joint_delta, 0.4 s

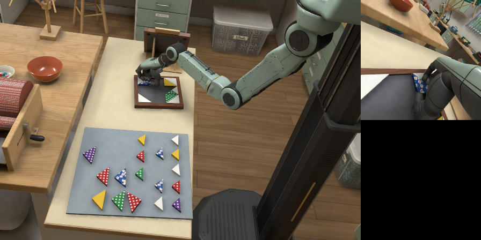R joints 42 21 78 6 -62 -10, 583 -402 24, 0 0 -100, 84 -54 0, 22, tips 22 28 129, 22 84 131, 8 53 80, -13 50 71. Torso joints 671. Base. Camera 514 1056 1169, -6 -73 -68, -99 -4 13

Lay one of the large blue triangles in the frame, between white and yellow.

R500503495500502500499t500500500m500500500r500500500 B500500500
